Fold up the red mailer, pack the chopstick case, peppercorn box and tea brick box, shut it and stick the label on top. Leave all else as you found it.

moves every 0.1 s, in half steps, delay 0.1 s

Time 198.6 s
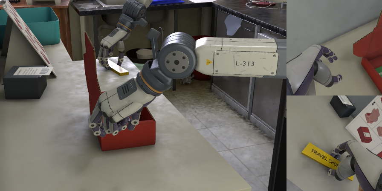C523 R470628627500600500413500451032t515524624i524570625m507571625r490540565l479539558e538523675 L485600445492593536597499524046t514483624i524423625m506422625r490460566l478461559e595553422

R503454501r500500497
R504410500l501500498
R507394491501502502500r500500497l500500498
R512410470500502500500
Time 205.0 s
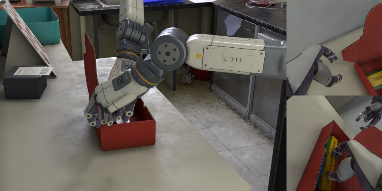C523 R484621509474596493508495400047t513516624i524577626m506578625r490540566l478539559e493531606 L481600454490593536597500525046t514483624i524423625m506422625r490460566l479461559e590556425

Rt503501500
Rt504501500
L496502500
Rt504502501
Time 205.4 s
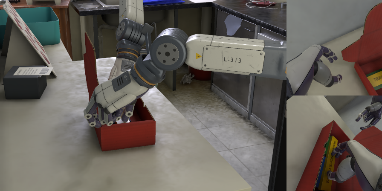C523 R484621509474596493508495400047t513516624i524577626m506578625r490540566l478539559e493531606 L481600454490593536597500525046t514483624i524423625m506422625r490460566l479461559e590556425

Ri500500499
Rt505502501
hold
Ri500500501
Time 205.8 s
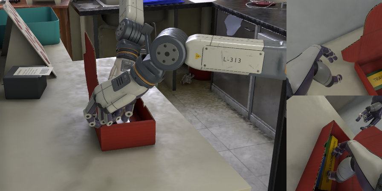C523 R484621510474596493508495400046t514516624i524577625m506578625r490540566l478539559e493531606 L481600454490593536597500525046t514483624i524423625m506422625r490460566l479461559e590556425

Rt505501501i500500501 Le499486492
Rt505501501 Le494470479
L497502497e491456471
Rt506501500 Le490454472
